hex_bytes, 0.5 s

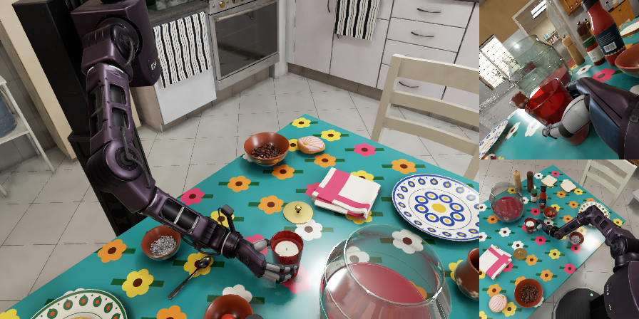R 61 636 439, 96 18 20, 20 -1 -98, 57, tips 13 4 105, 18 74 105, 3 74 105, -11 73 102, -23 71 91. Camera 693, -5 62 78, 100 8 0

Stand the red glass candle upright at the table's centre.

89A80672880E7877FB0007FD6CF7E08038E37ED8008E77FB7FF8C58017FF8CC7B9
